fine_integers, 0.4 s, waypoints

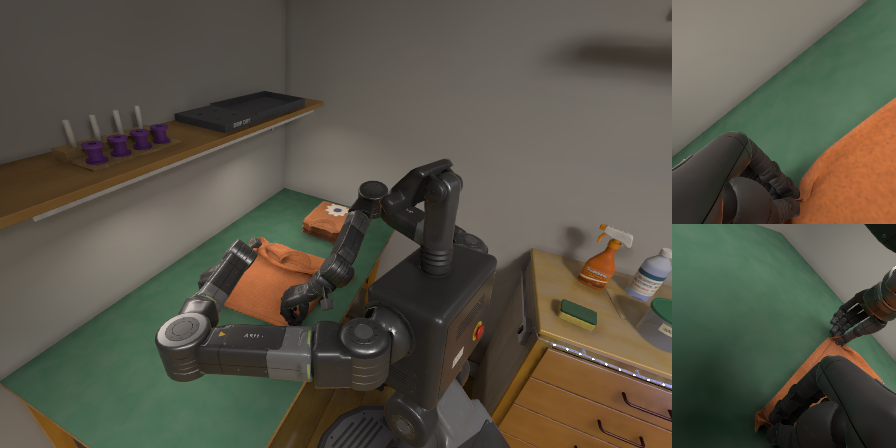R 355 119 17, 2 2 -100, 76 64 2, 0, tips 15 37 126, 21 51 126, 5 51 126, -12 47 122, -28 49 109. L 595 208 16, -1 -1 -100, -94 -34 2, 0, tips 15 -39 125, 22 -51 126, 2 -49 126, -13 -47 122, -28 -49 109. Base. Camera -144 584 776, 54 -66 -52, -74 -67 8
35518,11896,1680,13216,28394,344,0,1546,3666,12564,2108,5094,12583,480,5126,12604,-1236,4709,12175,-2768,4881,10918,59474,20836,1650,25584,-17941,-76,0,1494,-3932,12528,2159,-5078,12578,167,-4878,12627,-1270,-4655,12163,-2793,-4925,10875,0,0,0

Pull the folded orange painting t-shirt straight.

35220,13043,4228,13211,28399,350,0,2128,8085,10074,1863,2707,11353,499,3793,11882,-1235,4780,12173,-2770,4964,10912,59457,21893,4134,25590,-17932,-73,0,2056,-8199,10078,1790,-2498,11284,566,-3676,11926,-1271,-4651,12164,-2785,-4920,10876,5,-2,-1
